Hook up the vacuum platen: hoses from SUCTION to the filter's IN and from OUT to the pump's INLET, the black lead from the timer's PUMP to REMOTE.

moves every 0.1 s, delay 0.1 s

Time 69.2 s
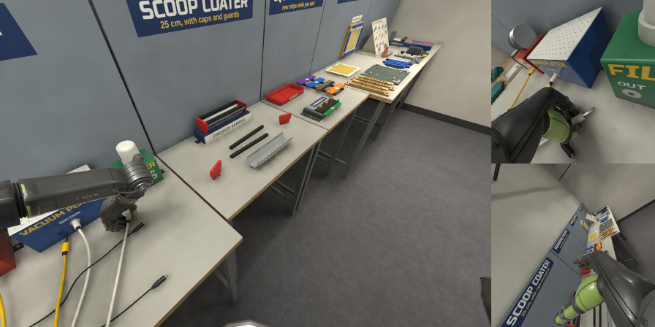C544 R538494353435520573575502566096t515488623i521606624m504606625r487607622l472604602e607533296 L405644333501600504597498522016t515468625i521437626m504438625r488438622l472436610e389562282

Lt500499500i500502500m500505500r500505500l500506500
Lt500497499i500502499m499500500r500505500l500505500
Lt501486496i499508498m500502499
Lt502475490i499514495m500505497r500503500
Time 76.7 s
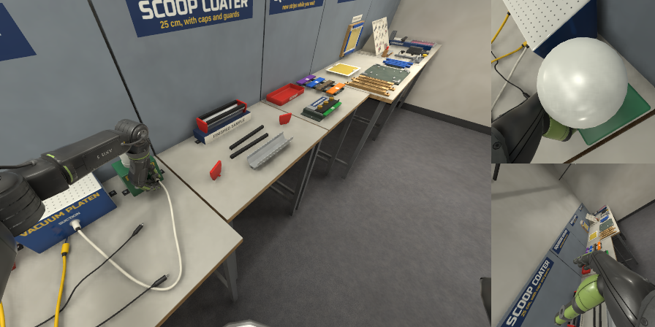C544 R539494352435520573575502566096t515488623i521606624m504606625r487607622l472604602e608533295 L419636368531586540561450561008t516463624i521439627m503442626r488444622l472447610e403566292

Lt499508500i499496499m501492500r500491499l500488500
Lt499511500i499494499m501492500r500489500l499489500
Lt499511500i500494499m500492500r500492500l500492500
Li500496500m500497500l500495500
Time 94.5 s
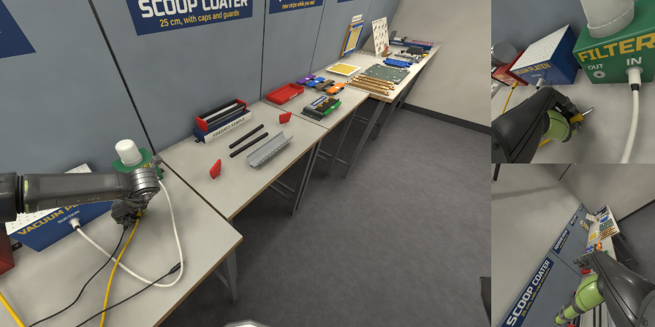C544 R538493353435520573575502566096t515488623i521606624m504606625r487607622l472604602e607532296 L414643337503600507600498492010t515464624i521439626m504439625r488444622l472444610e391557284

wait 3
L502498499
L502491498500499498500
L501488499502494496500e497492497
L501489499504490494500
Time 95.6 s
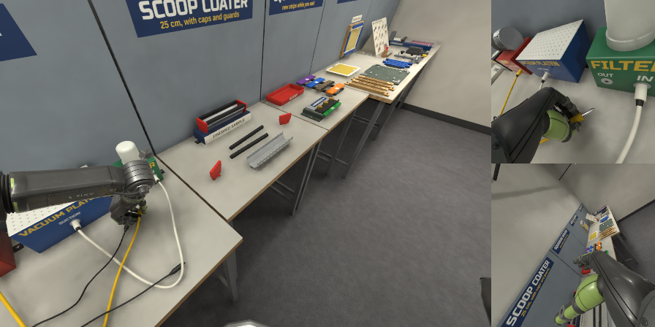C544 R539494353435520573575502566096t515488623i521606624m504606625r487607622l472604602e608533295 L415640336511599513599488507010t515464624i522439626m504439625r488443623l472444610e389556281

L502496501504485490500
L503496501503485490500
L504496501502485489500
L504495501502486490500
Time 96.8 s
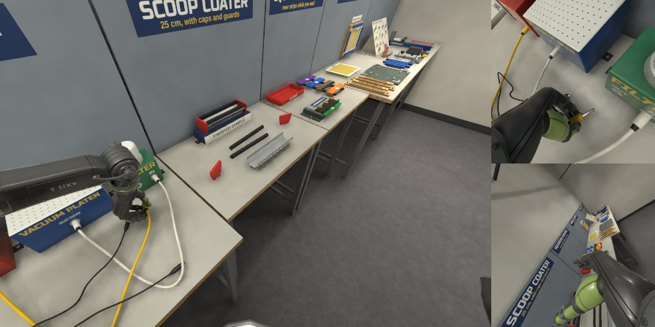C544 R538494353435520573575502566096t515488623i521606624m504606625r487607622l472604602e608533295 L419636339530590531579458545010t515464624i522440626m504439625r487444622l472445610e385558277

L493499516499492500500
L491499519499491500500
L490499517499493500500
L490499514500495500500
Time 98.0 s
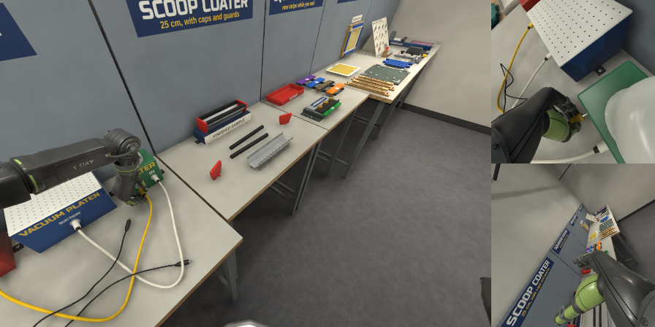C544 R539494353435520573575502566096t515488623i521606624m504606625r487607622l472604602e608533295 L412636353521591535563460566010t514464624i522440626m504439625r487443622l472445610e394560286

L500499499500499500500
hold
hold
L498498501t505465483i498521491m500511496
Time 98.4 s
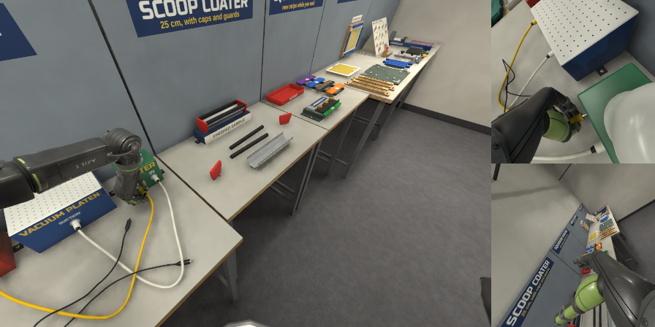C544 R539494353435520573575502566096t515488623i521606624m504606625r487607622l472604602e608533295 L412636354520591536561460568010t514464624i522440626m504439625r487443622l472445610e394560286

L496498503t507455473i498528487m500515494r501507497
L496498504t508454471i498529486m500515493
L495498504t509453471m501515493l500501500
L494498505t509453470i499530485
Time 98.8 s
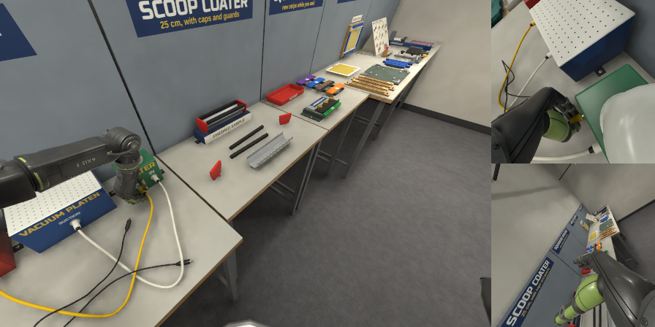C544 R539494353435520573575502566096t515488623i521606624m504606625r487607622l472604602e608533295 L411636355520591536562460568009t514464624i520440626m503440626r487444622l472445610e395560287

L493498506
L494498506
L493497506
L492497507
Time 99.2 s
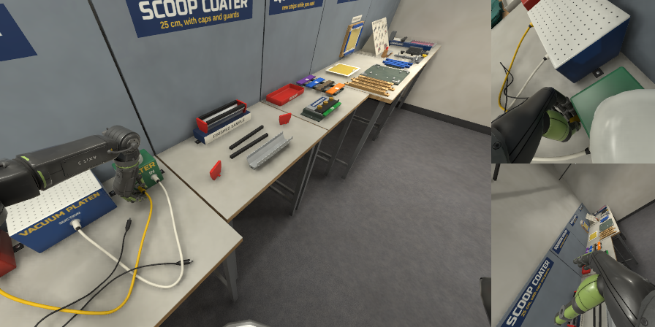C544 R538494353435520573575502566096t515488623i521606624m504606625r487607622l472604602e607533295 L410636356520591535562460568009t514463624i521440626m503439626r487443622l472445610e396561288

L491497508m501517492l500501500
L489497510
L488496511
L487496512
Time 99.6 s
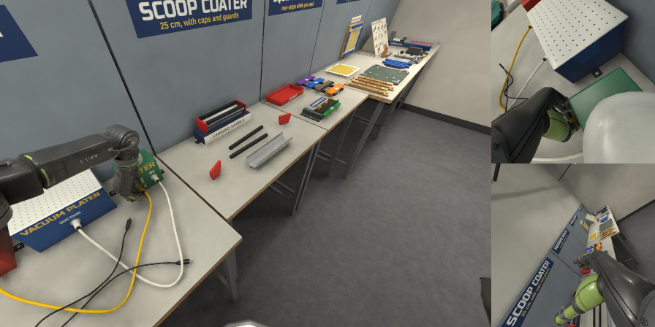C544 R538494353434519573575502566096t515488623i521606624m504606625r487607622l472604602e607533296 L409636358521592535562460568009t513463624i520439626m503439626r486443622l472446610e396561289

L486496513
hold
L492496507
hold
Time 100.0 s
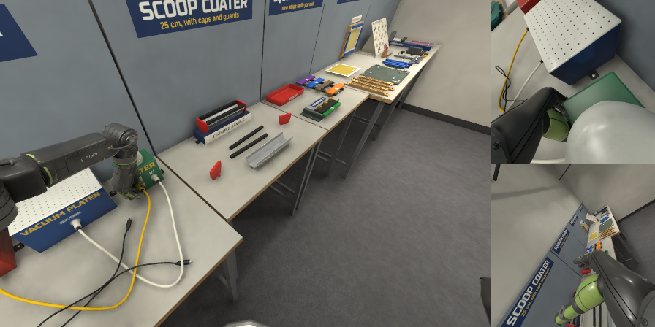C544 R538494353434520573575502566096t515488623i521606624m504606625r487607622l472604602e607533296 L407636359521592534562460568009t512463624i520439626m502439626r486443622l472446610e398561290

hold
hold
L495497503
L498498500
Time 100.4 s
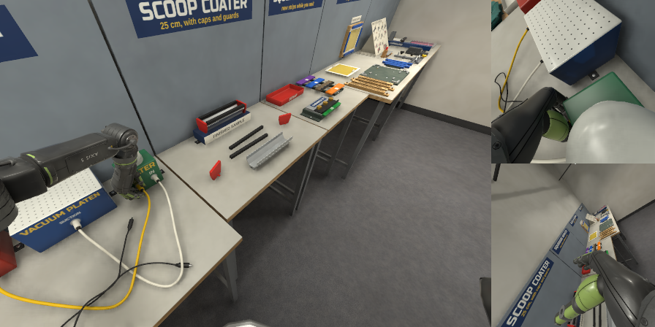C544 R538494353434519573575502566096t515488623i521606624m504606625r487607622l472604602e607533296 L407636360521592534562460568009t512463624i520439626m502439626r486443622l472446610e397562290

L499499498
L501499496
hold
hold
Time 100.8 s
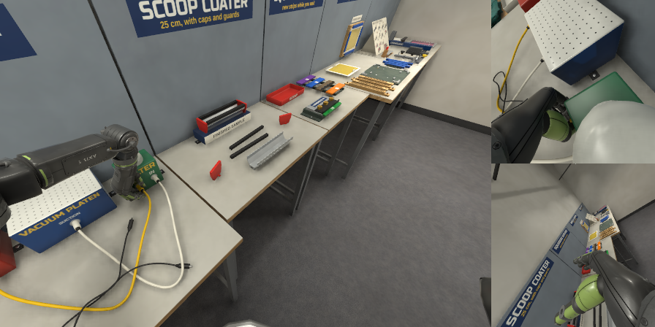C544 R538494353435520573575502566096t515488623i521606624m504606625r487607622l472604602e608533295 L408636358520591536561460568009t514463624i521440626m502440626r487443622l472446610e396561288

hold
hold
Lt508454471i498529486
Lt506464481i499523490m502511495r501503498l500496500
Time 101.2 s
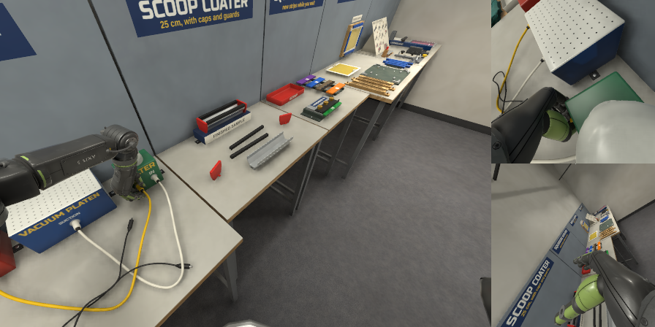C544 R539494353435520573575502566096t515488623i521606624m504606625r487607622l472604602e608533295 L408636358520591536562460568008t514463624i521440626m502440626r487443622l472446610e396561287

Lt502489496i499507497m502501498r501495499l500492500
Lt500507500i498496499m501493500r500490500l500488500
Lt498510500i494493499m500491500r500489500l500492500
Lt499511500i497494499m501492500l500492500
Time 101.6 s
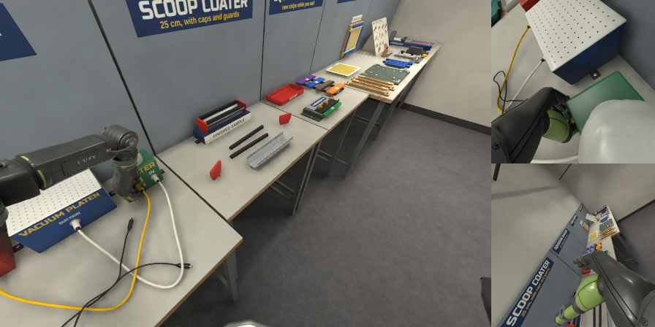C544 R539494353435520573575502566096t515488623i521606624m504606625r487607622l472604602e608533295 L408636357520591536561460568014t516466624i523437626m503437625r487437621l472437610e396561287

Lt499507500m501497500r500498500
Lt500502500i499499500
Lt500499500m500501500
hold
L500497497
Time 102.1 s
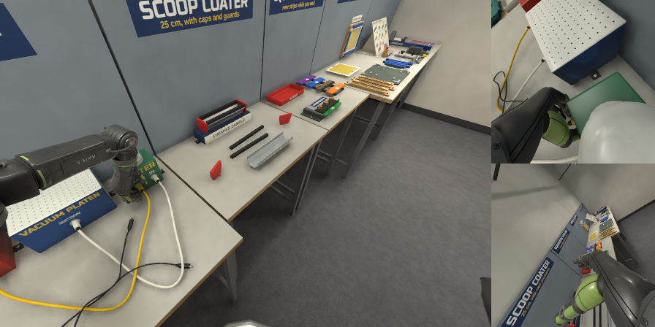C544 R539494353435520573575502566096t515488623i521606624m504606625r487607622l472604602e608533295 L408636357520591536561460568027t515474624i521433625m504432625r487433622l472431610e396561287

L501491493
L503485487501501501500
L508479479502503505500
L513476471503504510500e487482489
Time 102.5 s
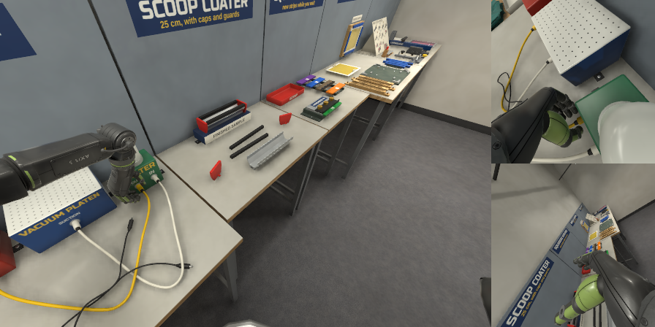C544 R539494353435520573575502566096t515488623i521606624m504606625r487607622l472604602e608533295 L409633355520591537562460567026t515473624i521433625m504433625r487433622l472431610e393559285

L516474466503507514500e491479491
L516474464501511515500
L515477464497513512500
L513478466494513507500
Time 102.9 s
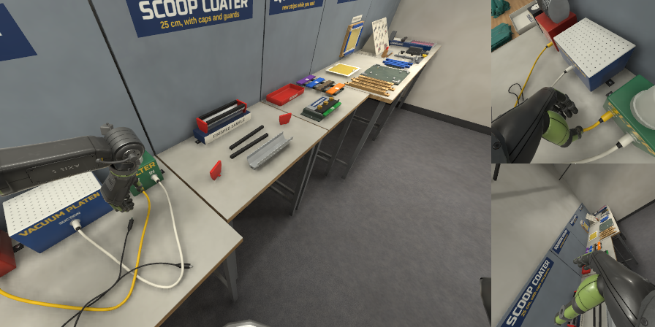C544 R539494353435520573575502566096t515488623i521606624m504606625r487607622l472604602e608533295 L415621340506592538577472557025t515473624i521433625m504433625r487433622l472431610e388551280

L510483473493511502500
L507488481494508500500
L503494490496504499500
L501498496
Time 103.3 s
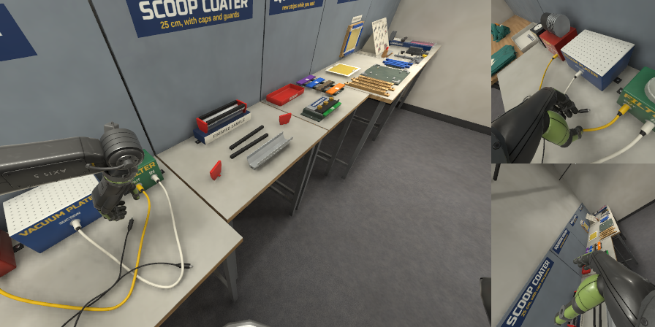C544 R538494353434520573575502566096t515488623i521606624m504606625r487607622l472604602e608533295 L419615329508595529586479547025t515473624i521433625m504433625r487433622l472431610e386547278

hold
hold
Lt500501501i500498501m500501500
Lt500509502i499489502m500508496r500505498l501501499
Lt500523502i497475502m501521477r501518485l503513495
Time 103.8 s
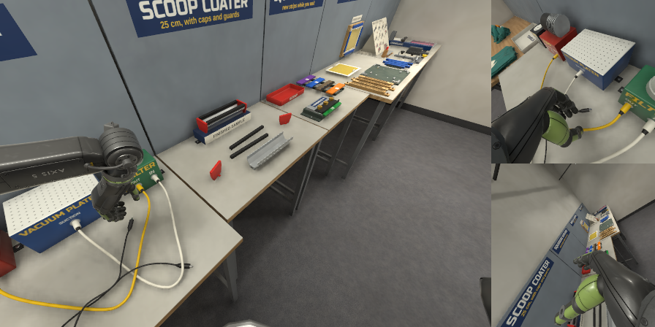C544 R538494353435520573575502566096t515488623i521606624m504606625r487607622l472604602e608533295 L419615329508596528586479547027t515474624i521432626m504433625r487433621l472431610e385546277

Lt500532499i495467498m502522461r503528464l506525480
Lt500530497i495473496m501513458r503521454l506527463
Li498485497m501503473r501508465l503516459
Li499494498m501501490r500501482l501505473
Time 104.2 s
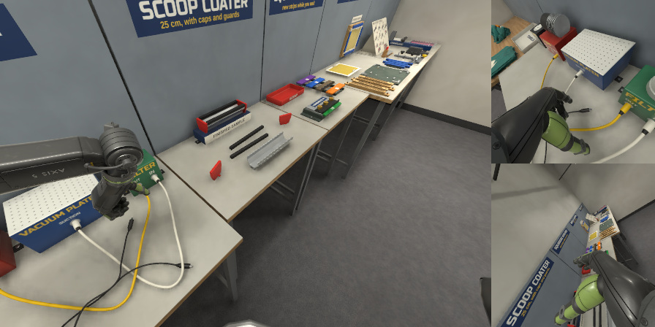C544 R538494353435520573575502566096t515488623i521606624m504606625r487607622l472604602e608533295 L419615329508596528586479547065t515507624i516397625m506456582r490461580l479460581e386546277

Lm501500496r500500495l500500487
Lr500500498
Lr500500498l500499497
Lr500500498l500500498
Lt500497501i499503500r500499497
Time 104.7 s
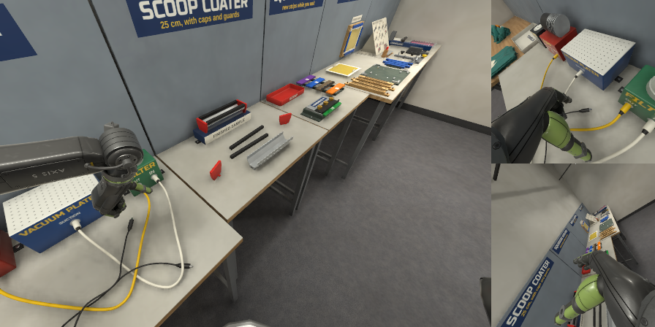C544 R539494353435520573575502566096t515488623i521606624m504606625r487607622l472604602e608533295 L419615329508596528586479547070t515512623i516398625m507456575r490461569l479461560e386547277

L496504498501502502500t500489501i499511500
L492512496502505505500
L487522495501508509500t500488500
L483528494501512511500t500491496i500508489
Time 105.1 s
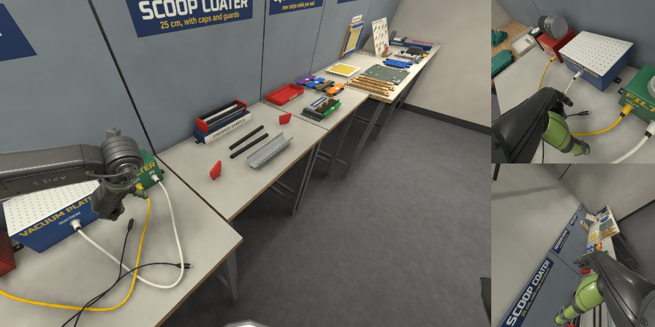C544 R539494353435520573575502566096t515488623i521606624m504606625r487607622l472604602e608533295 L417618328506595529588481544056t515503625i515409626m507456575r490460566l478461559e385548277

L483532494498514510500t500489489i501512482
L485532495495514509500t501487483i501511484
L490527498494512506500t501490486i502509491
L495520499494509504500t501488492i501510498
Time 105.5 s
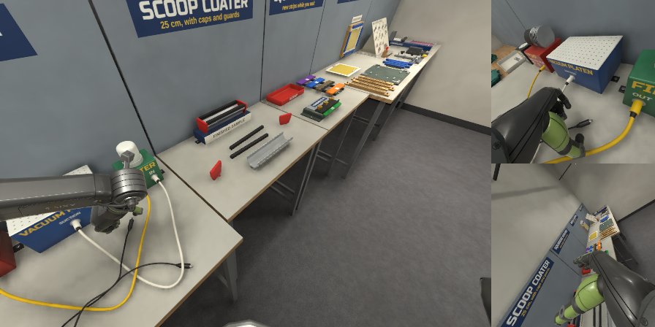C544 R539494353435520573575502566096t515488623i521606624m504606625r487607622l472604602e608533295 L409633326497597525597497524033t516487612i516423609m507456575r490460566l478461559e385553277

L498510499t501490497i501505500
Lt501492499i501505500
L500499499500500500500t500499499i500503500
Lt500501500
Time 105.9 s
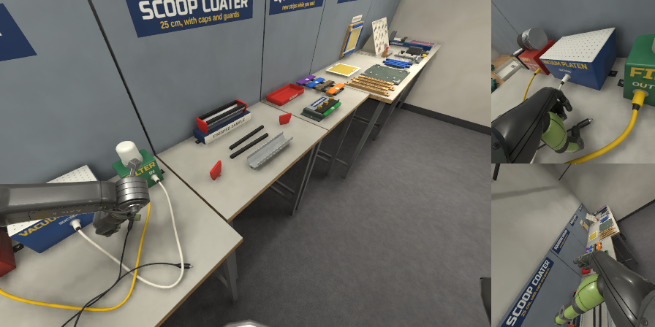C544 R539494353435520573575502566096t515488623i521606624m504606625r487607622l472604602e608533295 L408637326496598521598501518019t517476607i517430608m507456575r490460566l478461559e385555278

Lt500501500i500502500
Lt500497500
Lt500497499i500503499m500500499r500500499
L500506501t500498500i500501500
L500515504500500499500t501495499i501505498m500500498r500500498l501499499
